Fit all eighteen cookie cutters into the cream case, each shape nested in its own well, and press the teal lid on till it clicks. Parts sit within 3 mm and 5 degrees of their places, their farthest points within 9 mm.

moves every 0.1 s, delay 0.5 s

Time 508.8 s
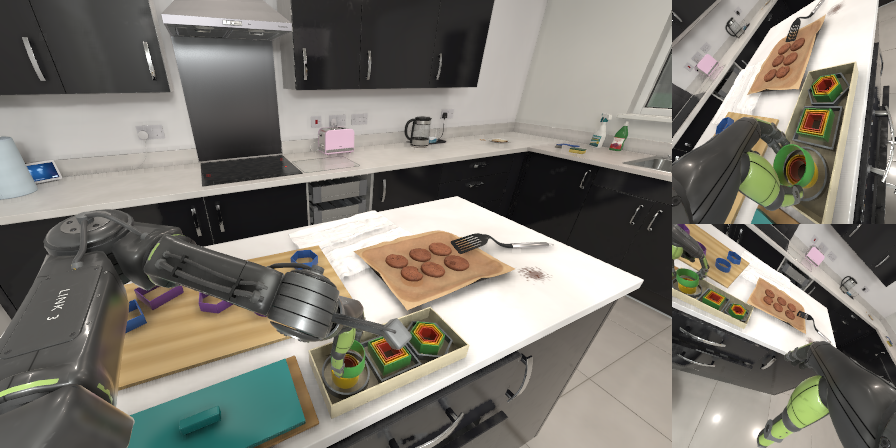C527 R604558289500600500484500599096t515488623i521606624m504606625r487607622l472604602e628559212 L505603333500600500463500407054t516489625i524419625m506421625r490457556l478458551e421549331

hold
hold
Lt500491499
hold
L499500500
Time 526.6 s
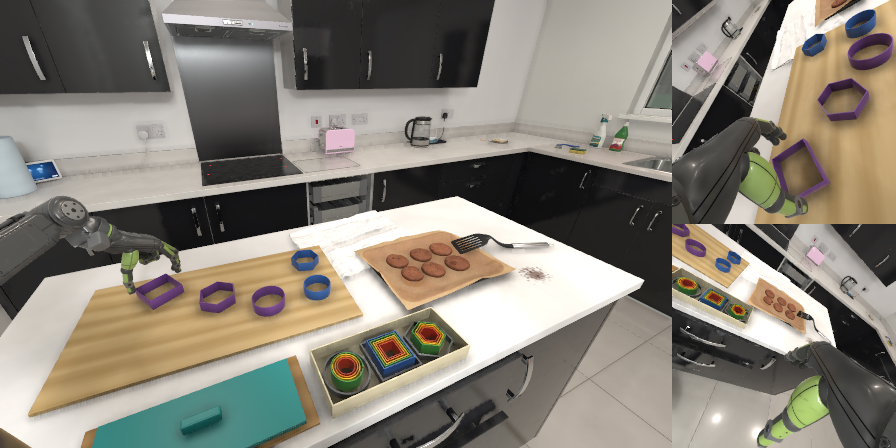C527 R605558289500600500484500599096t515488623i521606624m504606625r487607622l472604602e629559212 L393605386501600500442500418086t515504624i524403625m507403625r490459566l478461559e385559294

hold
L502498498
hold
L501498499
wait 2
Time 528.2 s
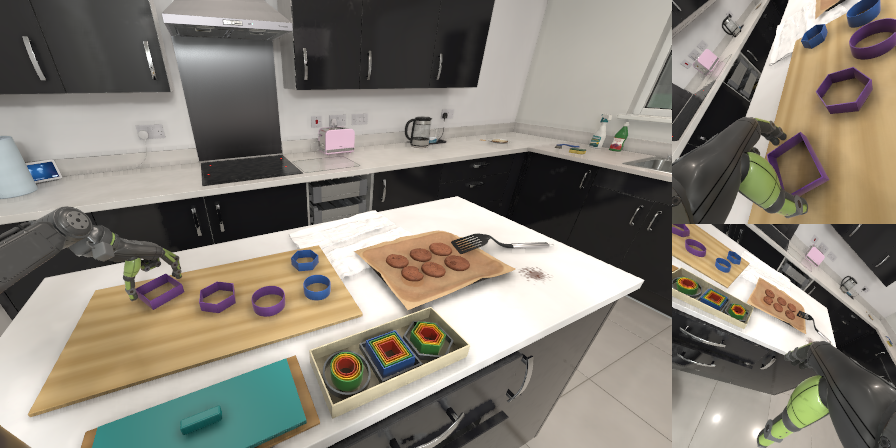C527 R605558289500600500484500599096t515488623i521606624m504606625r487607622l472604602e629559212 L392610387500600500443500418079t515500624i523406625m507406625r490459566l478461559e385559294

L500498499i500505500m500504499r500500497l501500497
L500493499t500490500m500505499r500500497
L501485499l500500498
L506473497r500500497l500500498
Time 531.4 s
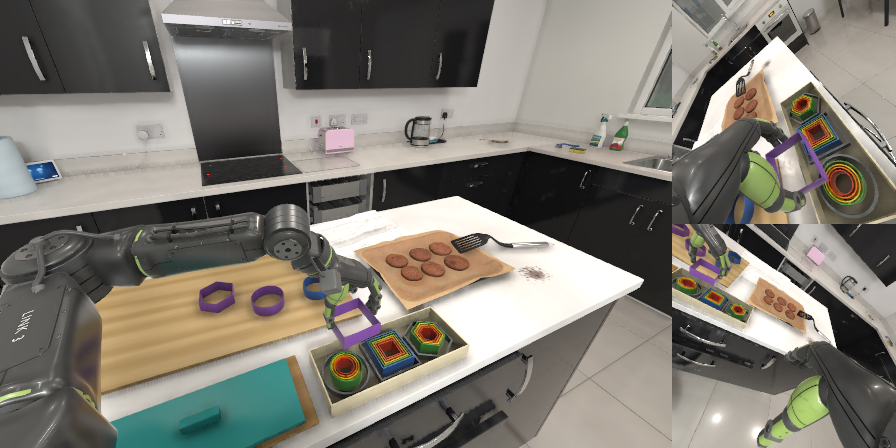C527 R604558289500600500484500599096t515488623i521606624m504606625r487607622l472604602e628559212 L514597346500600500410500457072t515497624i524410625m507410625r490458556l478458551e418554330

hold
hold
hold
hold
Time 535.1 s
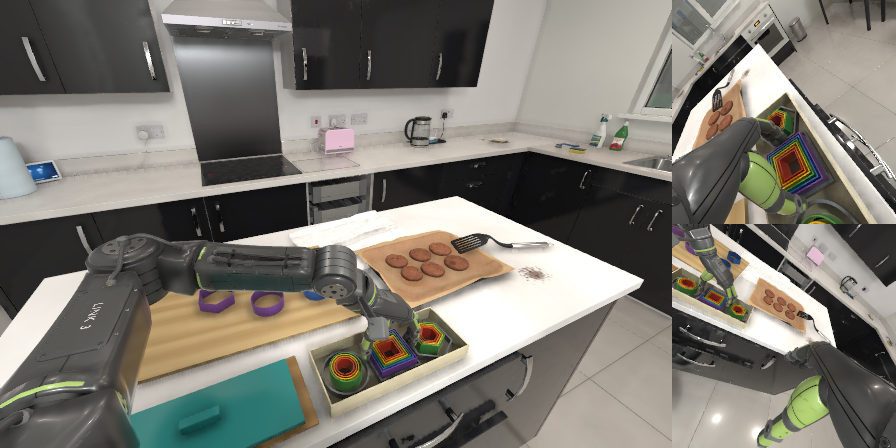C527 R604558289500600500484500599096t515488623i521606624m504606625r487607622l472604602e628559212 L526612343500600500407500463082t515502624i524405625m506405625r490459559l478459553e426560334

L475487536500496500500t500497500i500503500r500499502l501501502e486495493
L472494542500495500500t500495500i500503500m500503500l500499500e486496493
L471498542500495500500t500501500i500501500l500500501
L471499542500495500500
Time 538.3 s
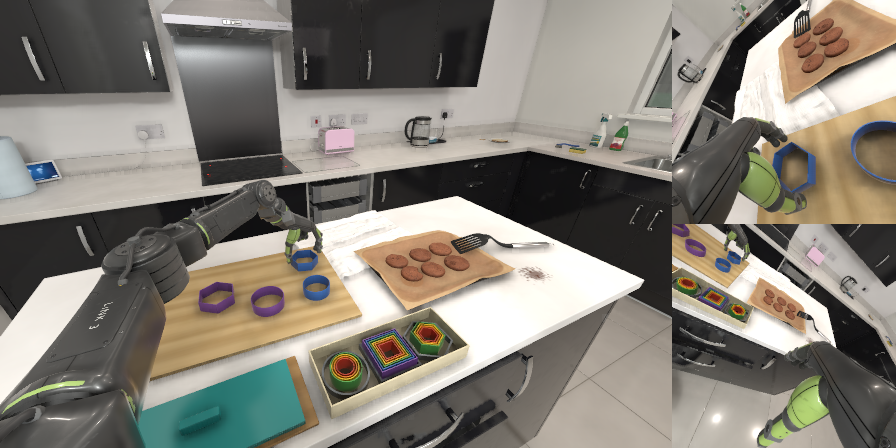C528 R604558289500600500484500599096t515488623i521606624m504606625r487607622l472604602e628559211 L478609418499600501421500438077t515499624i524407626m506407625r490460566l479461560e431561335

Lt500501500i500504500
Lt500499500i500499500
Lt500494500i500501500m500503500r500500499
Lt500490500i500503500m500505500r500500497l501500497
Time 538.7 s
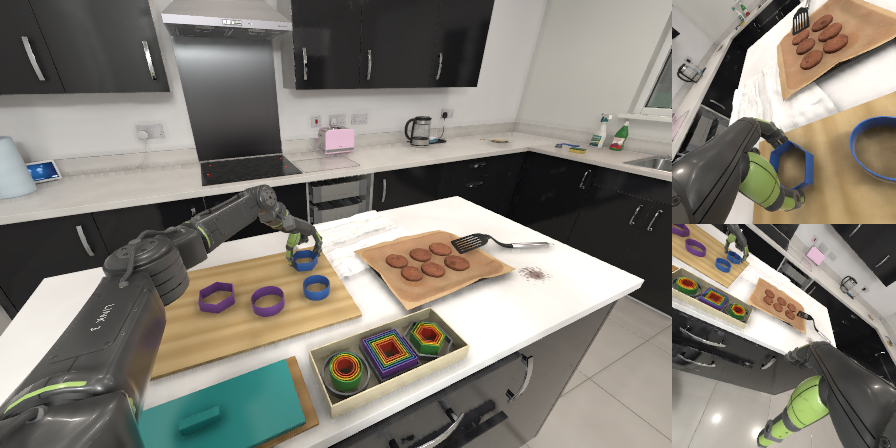C528 R604558289500600500484500599096t515488623i521606624m504606625r487607622l472604602e628559211 L478611418499600501421500438068t515494625i524412626m506412625r490460566l478461559e431562335

L501498498
Lt500492500i500505500m500505500r500500497
L500498498m500505499r500500497l501499497
Lt501492500i499505500
Lr500500497
L500497499r500499497l500500498
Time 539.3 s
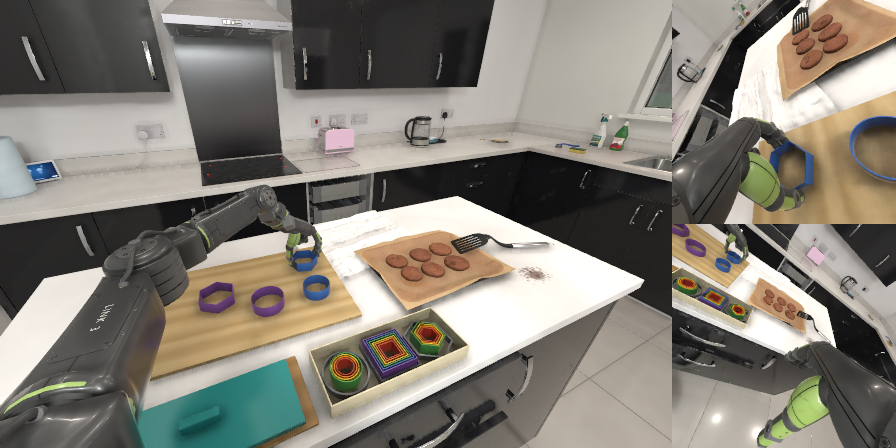C528 R604558289500600500484500599096t515488623i521606624m504606625r487607622l472604602e628559211 L478611418499600501421500438064t515493624i524414626m506413625r490460564l479461558e431562335

L500492499
L501484497
L505473494500498500500t500491500i500505500r500499498l500499498
L510465489500496500500
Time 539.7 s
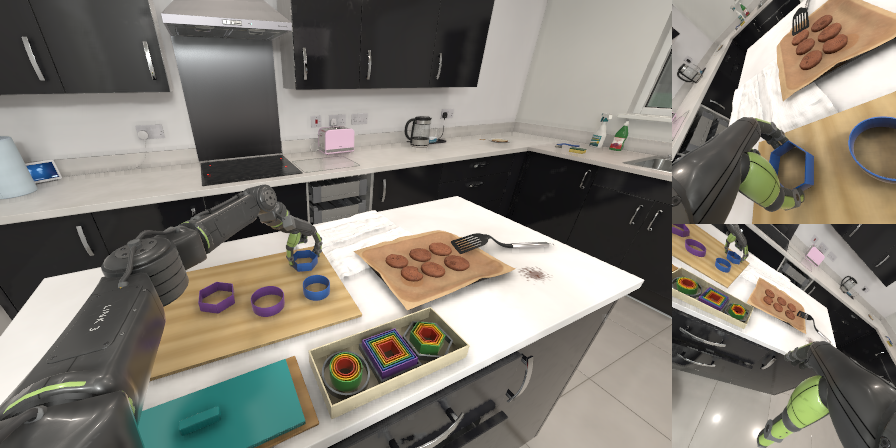C528 R604558289500600500484500599096t515488623i521606624m504606625r487607622l472604602e628559211 L479611418499600501421500438064t515493625i524414626m506414625r490460561l479460554e431562335

L522472477500493500500e488485496
L534484466500489500500r499499499l500499499e485487494
L540492461500487500500
L540497460500487500500
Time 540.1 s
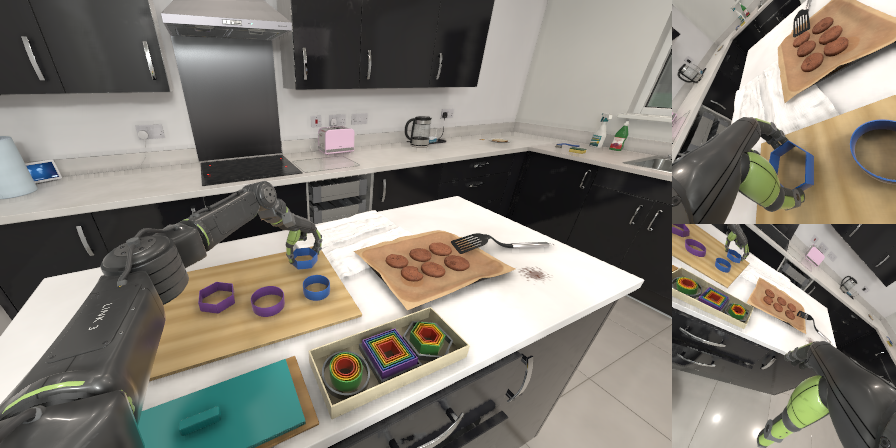C528 R604558289500600500484500599096t515488623i521606624m504606625r487607622l472604602e628559211 L479606418499600501422500438064t516493625i523414626m506414625r490459558l479460553e430559334

L541498460500487499500
L541499461499487499500
L540499461499487499500e519491507
L540498461499487499500
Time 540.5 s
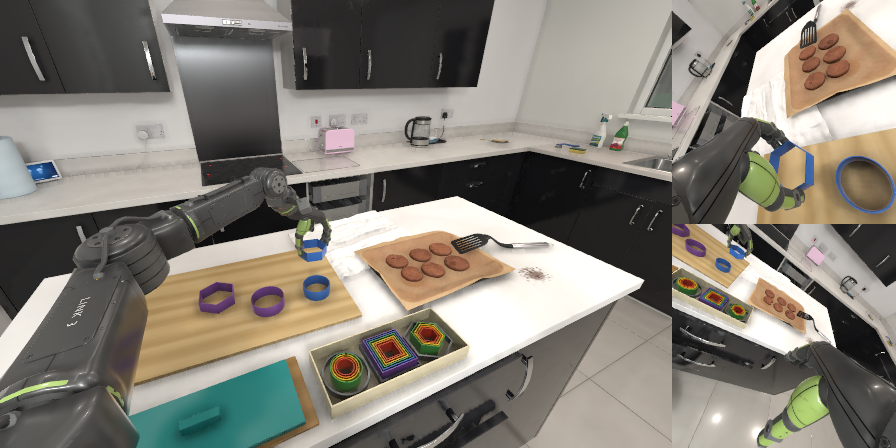C528 R604558289500600500484500599096t515488623i521606624m504606625r487607622l472604602e629559211 L490597407499600501430500428064t515493625i524414626m506414625r490458556l478459551e424554332

L540498460499487500500
L540499460500487500500
L540499461500487499500
L540499460499487499500
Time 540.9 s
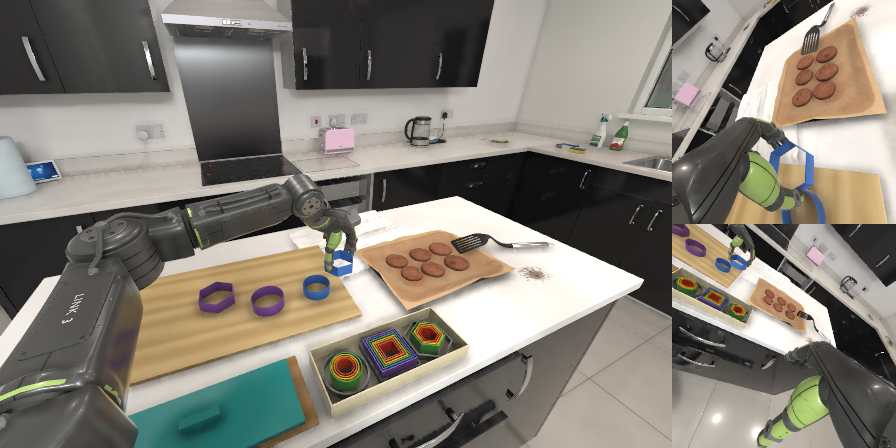C527 R604558289500600500484500599096t515488623i521606624m504606625r487607622l472604602e628559212 L508596390499600500446500416064t515493625i524414626m506414625r490458556l478458551e427551334

L539500460499487500500e550492504
L537503462499487500500e550492501
L531507468500489500500
L524512475500492500500
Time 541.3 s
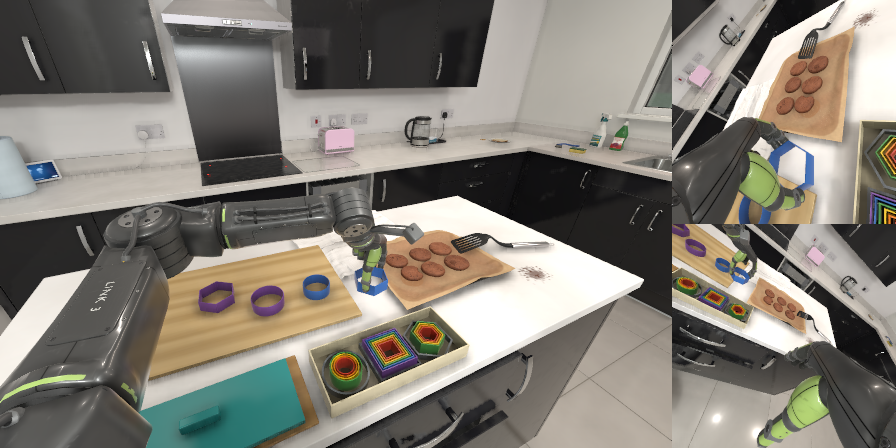C527 R604558289500600500484500599096t515488623i521606624m504606625r487607622l472604602e628559212 L525596373499600501463500407064t515493625i524414626m506414625r490458556l478458551e441549337

L514513485500495499500
L505510494
L499505499
hold
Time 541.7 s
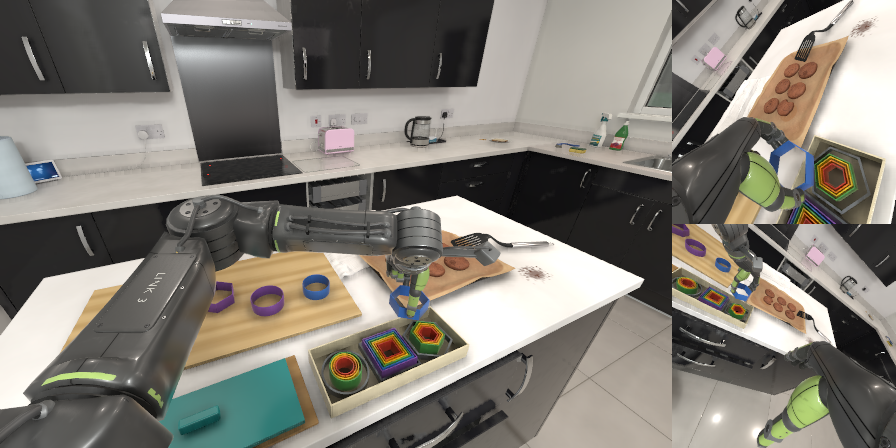C527 R604558289500600500484500599096t515488623i521606624m504606625r487607622l472604602e628559212 L542597356500600500481500402064t515493625i524414626m506414625r490458556l478458551e462547338

L498499499
hold
L499500500t499491500r500499499
L498501501
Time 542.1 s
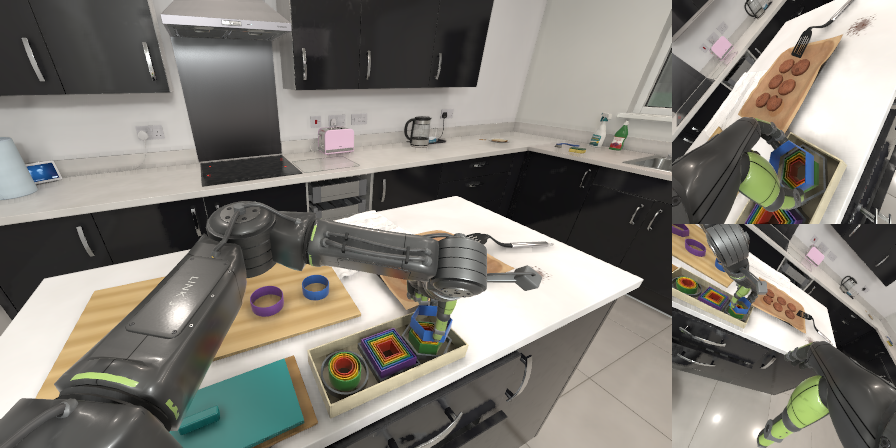C527 R604558289500600500484500599096t515488623i521606624m504606625r487607622l472604602e628559212 L547603351500600500488500401064t515493625i524414626m506414625r490458556l478458551e467549338

L498503502499501501500
L498506501
L498510500
L499513500
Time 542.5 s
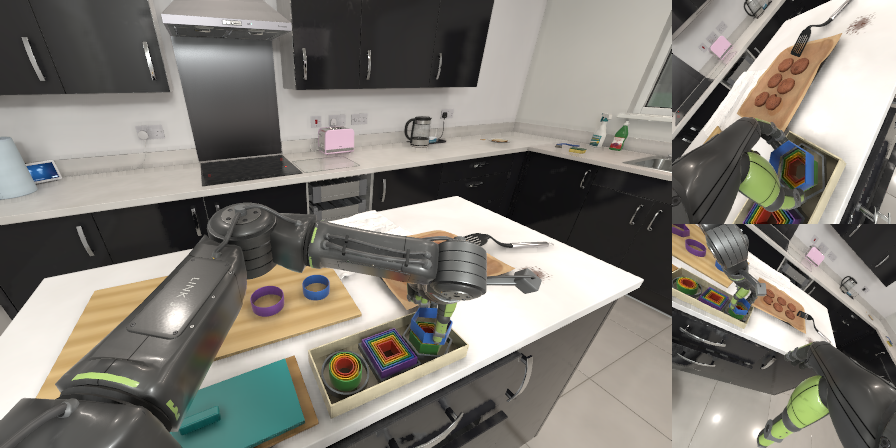C527 R604558289500600500484500599096t515488623i521606624m504606625r487607622l472604602e628559212 L547603351500600500488500401064t515493625i524414626m506414625r490458556l478458551e467549338

L499514500
L499512499
L498509499
L498505499
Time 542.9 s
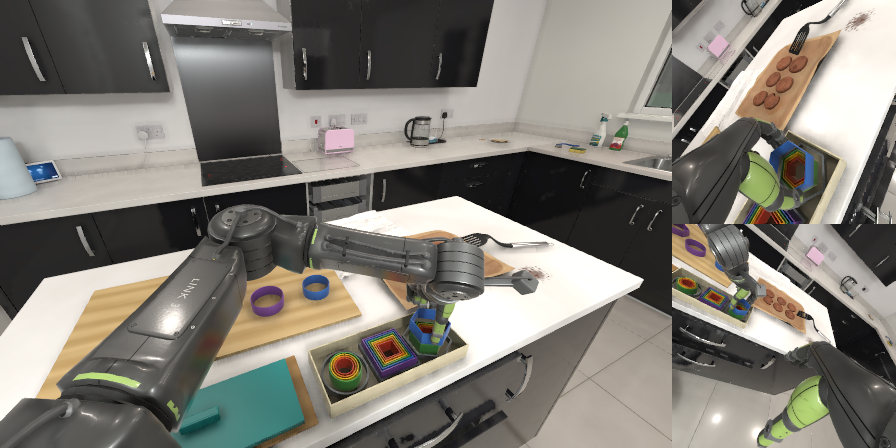C527 R604558289500600500484500599096t515488623i521606624m504606625r487607622l472604602e628559212 L547605351499600499487499401064t514493625i524415626m506414625r490457556l478458551e467551338

hold
hold
L499498500t501491500i500504500m500504500
hold
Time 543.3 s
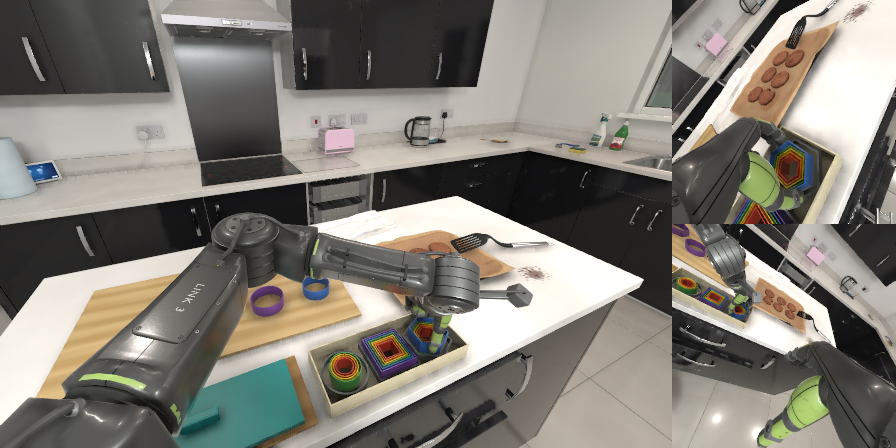C527 R604558289500600500484500599096t515488623i521606624m504606625r487607622l472604602e628559212 L547611351499600499487499401064t514493625i524415626m506414625r490457556l478458551e468554338

L499499500
L499499500
L499499501t501496500i500502500m500502500
Lt499500500i499500500m500500499
Lt500502500i500498500m500498500
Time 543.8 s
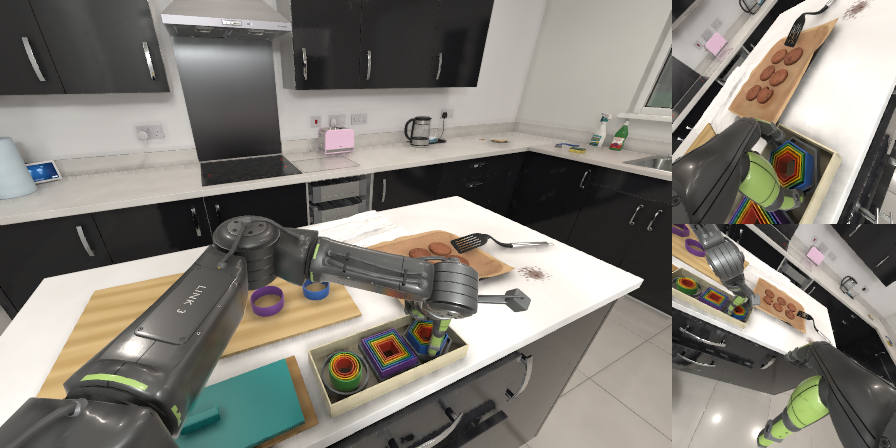C527 R604558289500600500484500599096t515488623i521606624m504606625r487607622l472604602e628559212 L547612351499600499487499401064t514493625i524414626m506414625r490457556l478458551e468555338

Lt500503500i500497500m500496500
Lt500502500
hold
L499496499i500499500
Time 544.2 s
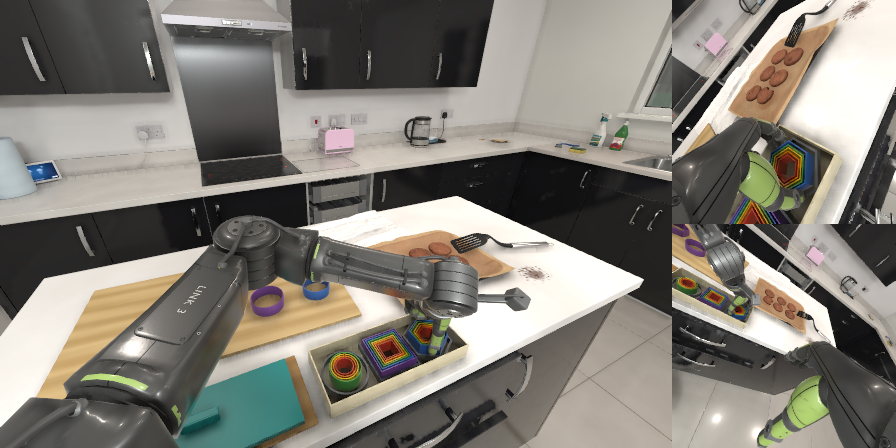C527 R604558289500600500484500599096t515488623i521606624m504606625r487607622l472604602e628559212 L547612352499600499487499401065t515494625i524414626m506414625r490457556l478458551e468555338

L499490499
L495481502m500499500r500502502l500501502e495488500
L488471506500501500500i500499500r500501504l500501503
L477472513500503500500t500503500i500497500m500497500r500503505l501502506
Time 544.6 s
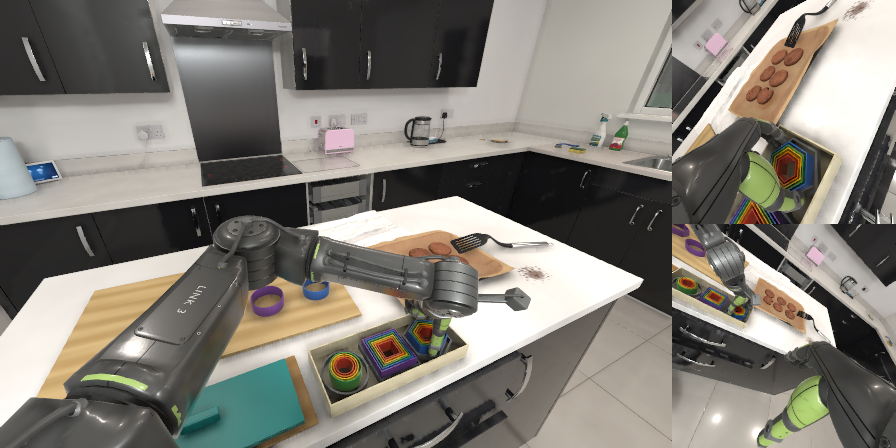C527 R604558289500600500484500599096t515488623i521606624m504606625r487607622l472604602e628559212 L547612352499600499487499401070t515496625i524411626m507411625r490457556l478458551e468555338

L464482521500505499500i500497500r500501506l500500504
L455491526500506499500l500500502e451499500
L452496528500506500500i500499500r500500504l500500502e449499496
L453499528501506500500
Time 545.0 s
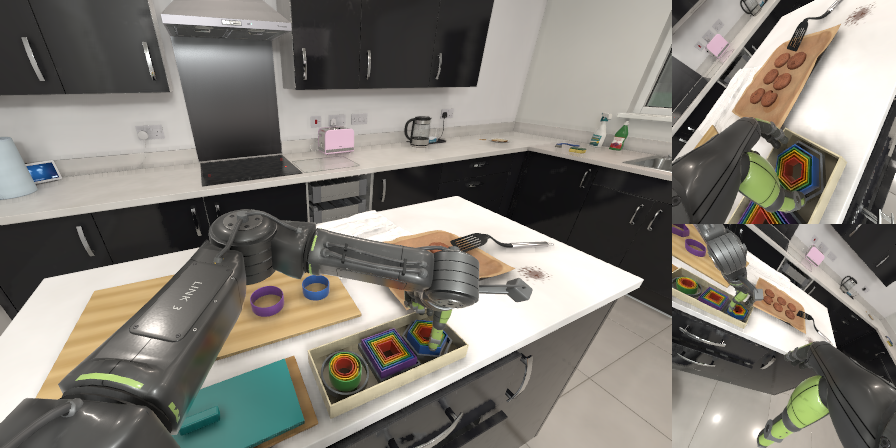C527 R604558289500600500484500599096t515488623i521606624m504606625r487607622l472604602e628559212 L545605353499600499486499401071t514497625i524411626m506410625r490459558l478459552e465550338

L454500528501505500500r500500502
L455498528500505500500l501500502
L454499527500506500500r500500501
L454500527501506500500e465504486
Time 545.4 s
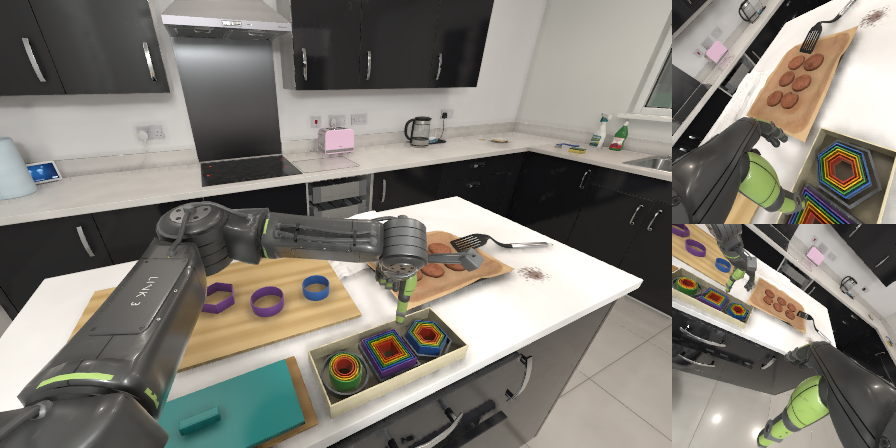C527 R604558289500600500484500599096t515488623i521606624m504606625r487607622l472604602e628559211 L528600364500600499478499402077t514499625i524408626m507407625r490460564l478460556e445549338

L455501527500505500500l500501501e468502485
L460503524500505500500
L467508519501504500500
L477509513501503500500
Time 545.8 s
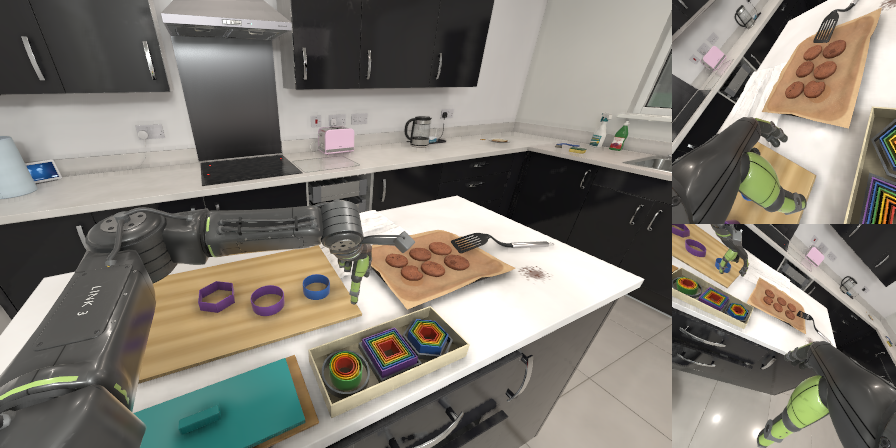C527 R604558289500600500484500599096t515488623i521606624m504606625r487607622l472604602e628559212 L508599376500600500469500405077t514500625i524408626m507407625r490460566l479460559e425551333

L488510506
L496507502
hold
hold
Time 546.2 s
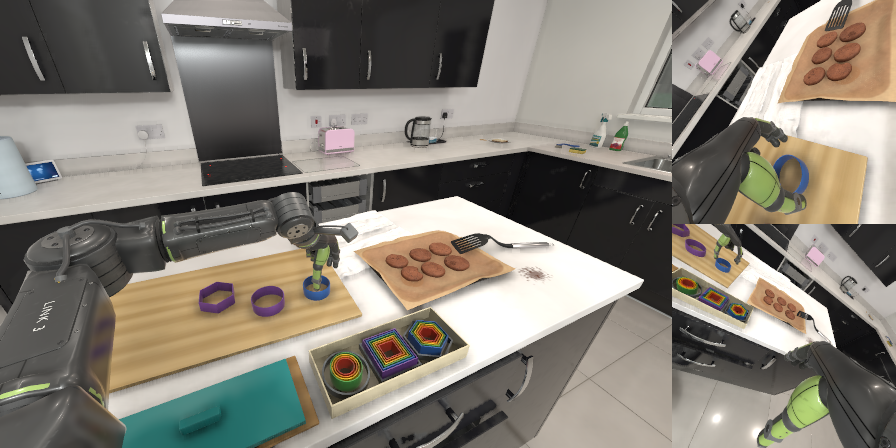C527 R604558289500600500484500599096t515488623i521606624m504606625r487607622l472604602e629559212 L491602387501600500462500407077t514500625i524408626m507407625r490460566l478461560e414554327

hold
hold
L500503497500500501500
L500507497
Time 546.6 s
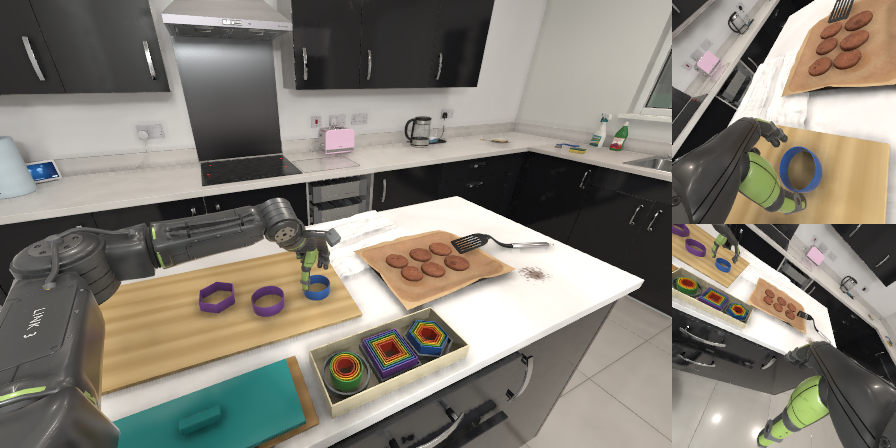C527 R604558289500600500484500599096t515488623i521606624m504606625r487607622l472604602e628559212 L488605389501600500461500408077t514500625i524408626m507407625r490460566l478461560e412555326

L500510498500500501500
L500510498t501495500i500504500m500506500
L500508498t501499500i500499500m500501500
L500504499t501494500i500502500m500503500r500500499l501500499
Lt500496500i500503500m500505500r500499500l501500500
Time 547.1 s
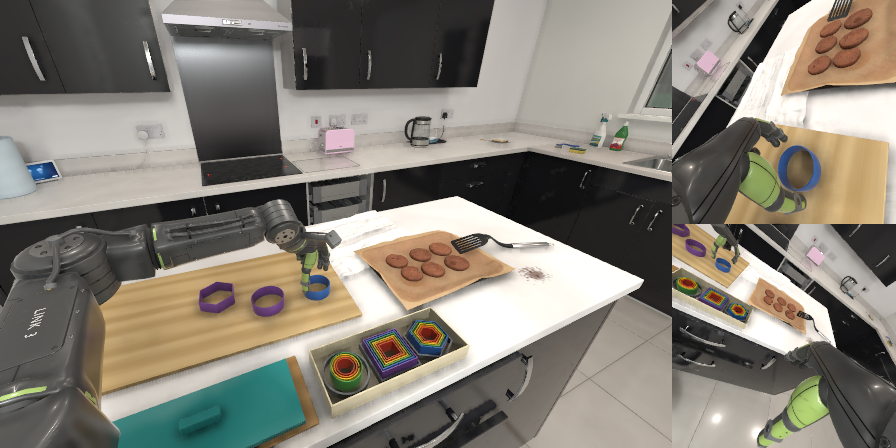C527 R604558289500600500484500599096t515488623i521606624m504606625r487607622l472604602e629559212 L488607389500600500461500408077t514500625i524408626m507407625r490460566l478461560e412556326

Li500509500m500505500r500500501
Lt500496500i500503500m500505500r500500501
Lt499500500i500503500m500504500
Lt500497500i500499500m500501500r500500499
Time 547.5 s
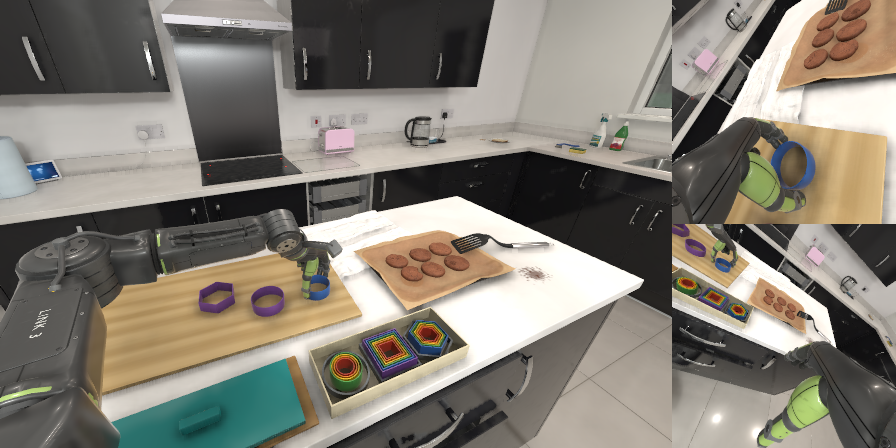C527 R604558289500600500484500599096t515488623i521606624m504606625r487607622l472604602e628559212 L488611389499600500461500408073t515497625i524409626m506410625r490460566l478461560e413557326

Lt500493500i500502500m500503500r500500497l500500498
Lt501490500i500503500l501500497
Li499504500m500504499r500500497
Li499505500m500505499r500500497l501499497
Lr500500497
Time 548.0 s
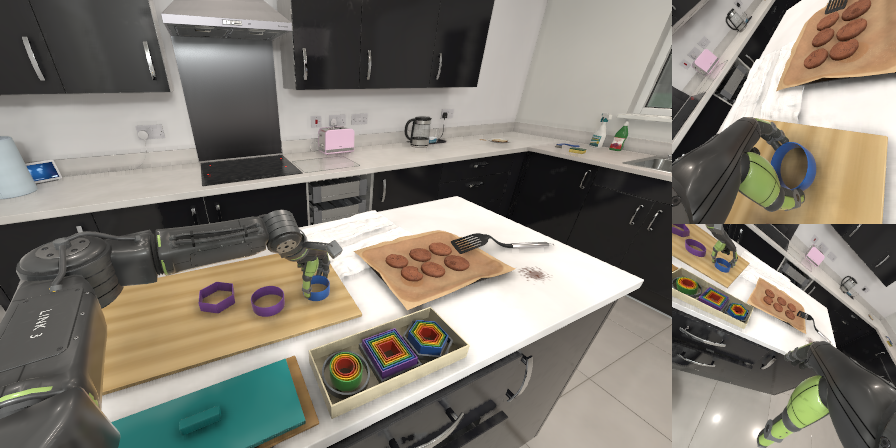C527 R604558289500600500484500599096t515488623i521606624m504606625r487607622l472604602e628559212 L488611389499600500461500408064t515494624i524414626m506416625r490460566l479461560e413557326

Lr500500497l500500498
L499498499r500500497l500500498
L499492499
L500485498r500499497l500499498
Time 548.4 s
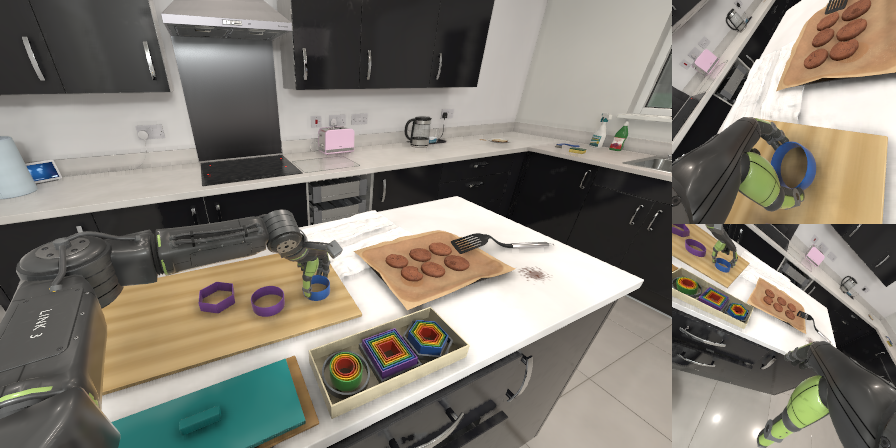C527 R604558289500600500484500599096t515488623i521606624m504606625r487607622l472604602e628559212 L488611389499600500461500408062t515492625i524414626m506415625r490460563l479461556e413557326

L502474493
L504466485
L508472470r500499499l500499499e497489497
L513484455
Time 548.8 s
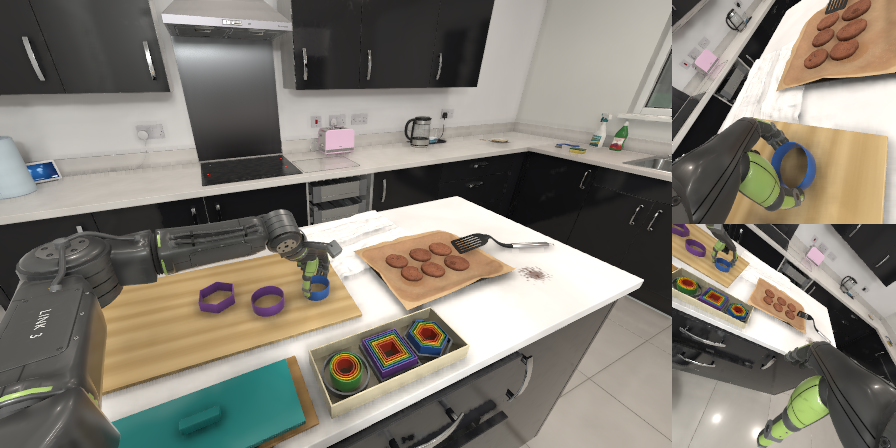C527 R604558289500600500484500599096t515488623i521606624m504606625r487607622l472604602e628559212 L488610389499600500461500408062t515492625i524414626m506415625r490460559l479460554e413556326

L515493448500499500500
L515497447t500491500i500504500r499499499l500499499
L516500447
L516500447
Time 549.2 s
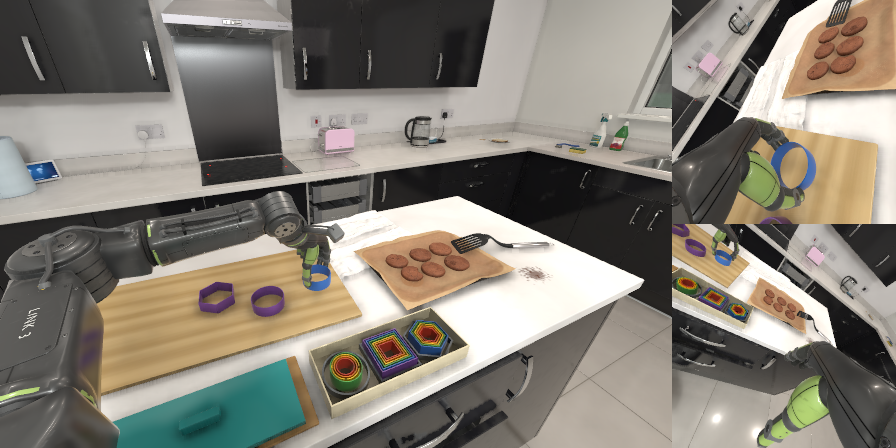C528 R604558289500600500484500599096t515488623i521606624m504606625r487607622l472604602e628559211 L490598382499600500461500408062t515492625i524414626m506415625r490459557l479459552e411553325

L516501447499499499500
L515502449e518495510
L513507457e518495511
L510511467e518498510
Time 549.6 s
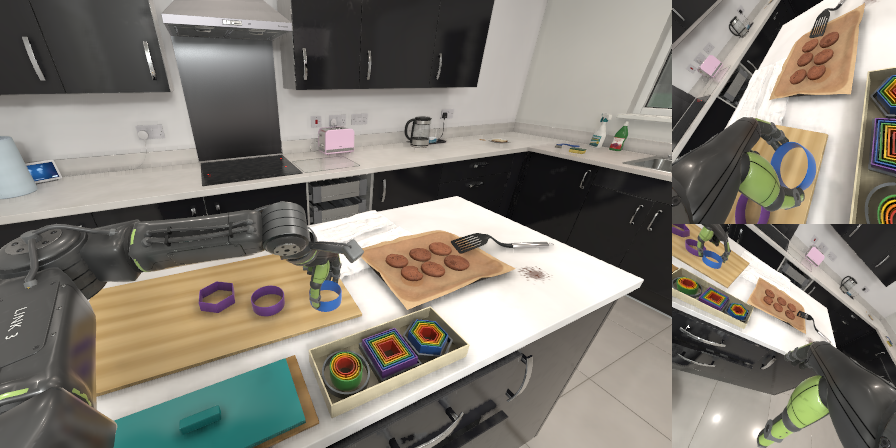C527 R604558289500600500484500599096t515488623i521606624m504606625r487607622l472604602e629559212 L497597359499600501462500407062t515492625i524414626m506415625r490458556l478458551e411552325

L506512480
L502510491
L500505497
hold
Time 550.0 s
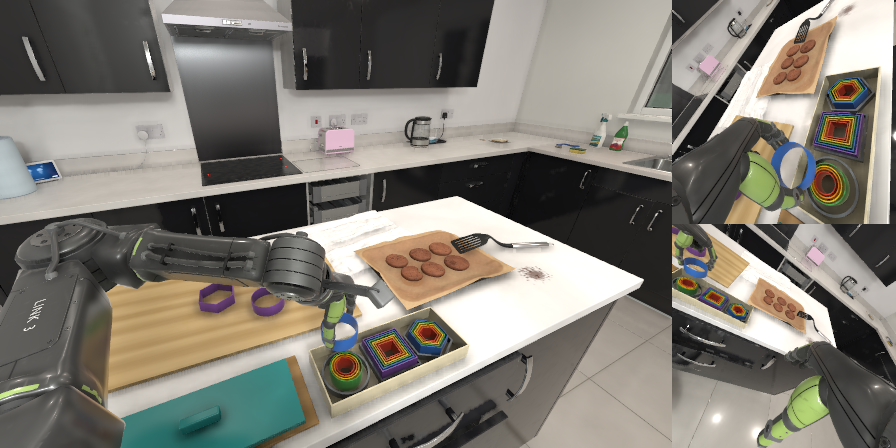C527 R604558289500600500484500599096t515488623i521606624m504606625r487607622l472604602e628559212 L503599338500600500463500407062t515492625i524414626m506415625r490458556l478458551e417550329

L499499499
hold
hold
hold
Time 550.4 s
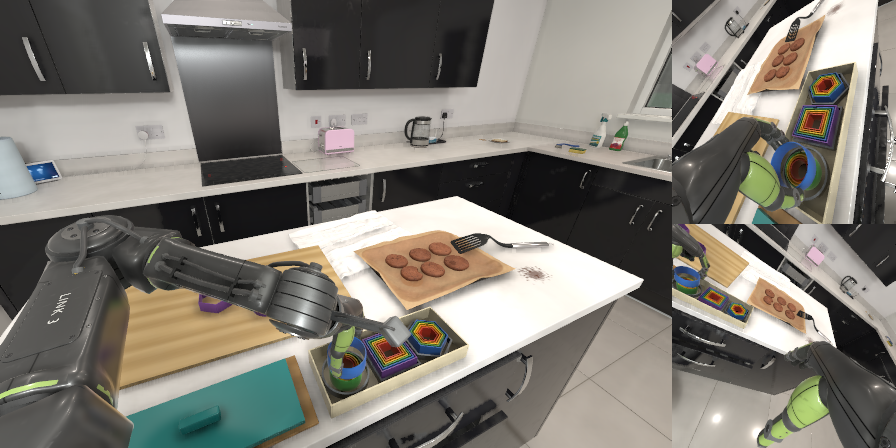C527 R604558289500600500484500599096t515488623i521606624m504606625r487607622l472604602e628559212 L504603333500600500463500407062t515492625i524414626m506415625r490458556l478458551e421551331

L499500500
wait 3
L499501500
L499503501
L499507501
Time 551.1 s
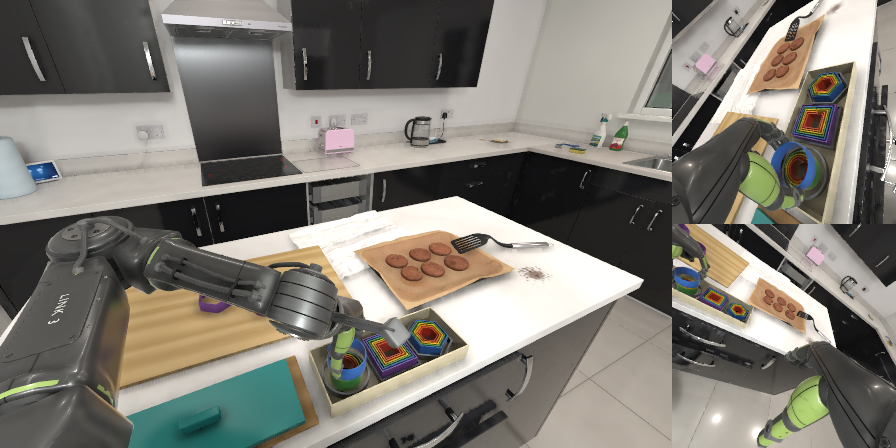C527 R604558289500600500484500599096t515488623i521606624m504606625r487607622l472604602e628559212 L504603333500600500463500407062t515492625i524414626m506415625r490458556l478458551e421551331

L499510500
L499513499
L500514499
L500512499
L499509499
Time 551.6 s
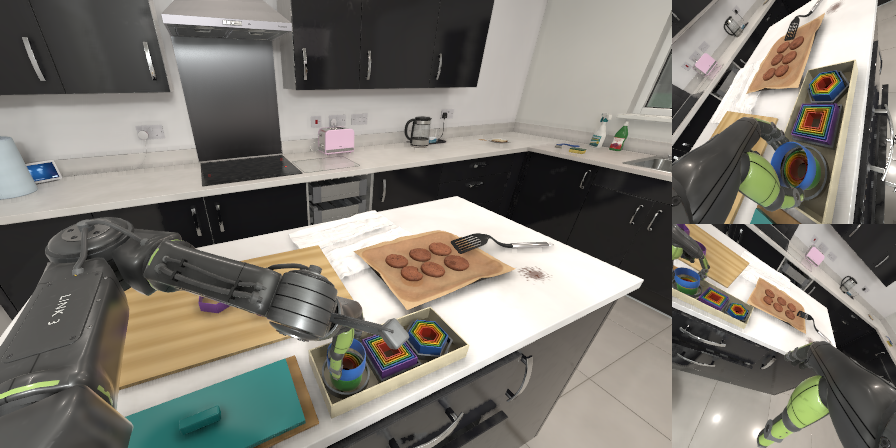C527 R604558289500600500484500599096t515488623i521606624m504606625r487607622l472604602e628559212 L504604333500600500463500407062t515492625i524414626m506415625r490458556l478458551e420552331

L499504499
hold
hold
Lt500496500i500502500m500502500
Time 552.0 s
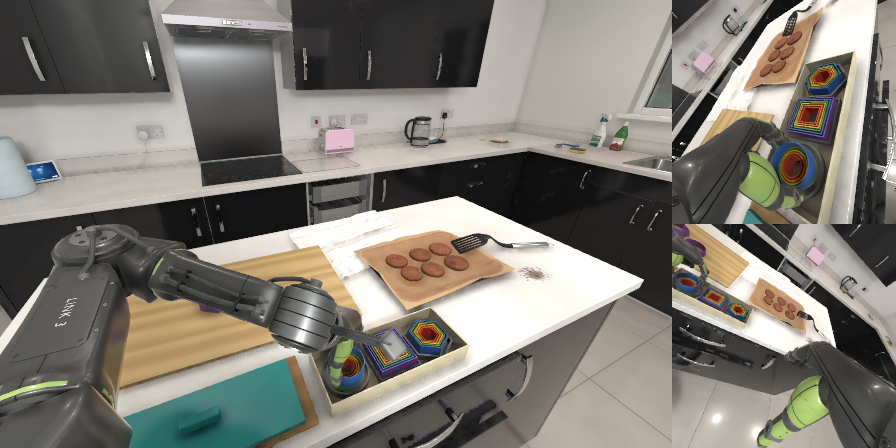C527 R604558289500600500484500599096t515488623i521606624m504606625r487607622l472604602e628559212 L504610333500600499463499407062t515492625i524414626m506415625r490458556l478458551e421555331

Lt500499500i500501500m500501500
Lt500502500i500498500m500498500
Lt500504500i500496500m500496500
Lt500503500
Li500499500m500496500r500500501l500500501
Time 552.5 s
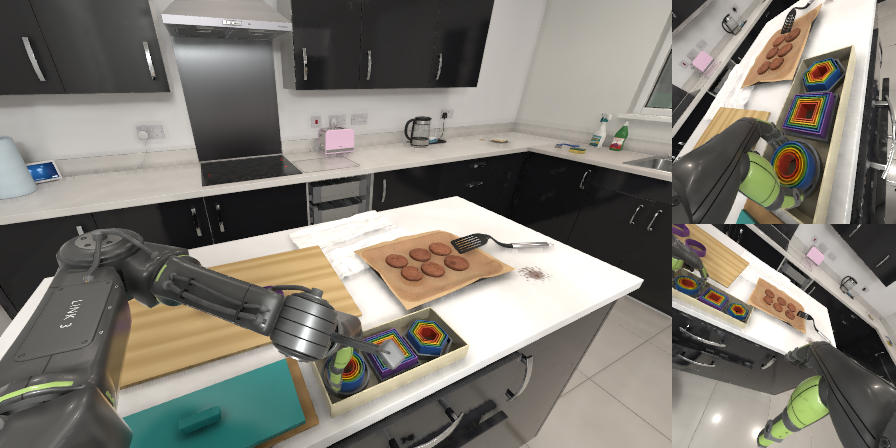C527 R604558289500600500484500599096t515488623i521606624m504606625r487607622l472604602e628559212 L504612333500600500463500407062t515492625i524414626m506415625r490458556l478458551e421556331

L499495500t500503500i500497500m500495500r500500503l501502503
L499488499t500503500r500501504l501503504
L495480502r500502507l500501503
L487472507500499500500r500501505l500500502
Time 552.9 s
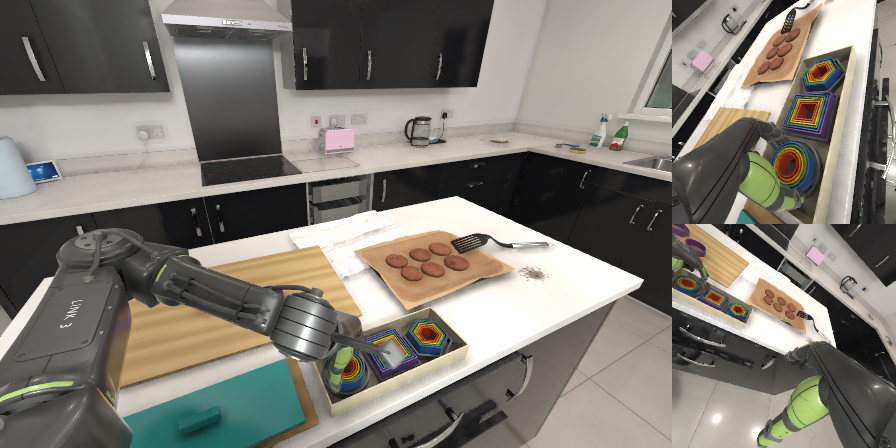C527 R604558289500600500484500599096t515488623i521606624m504606625r487607622l472604602e628559212 L504612333500600500463500407068t515495625i524411626m506413625r490458556l478458551e421556331

L474474515500498500500t500505500i500495500m500496500r500500504l500500502
L461483523500497500500r500500502
L453493528500496500500r500500502l500500502
L451498529500496500500
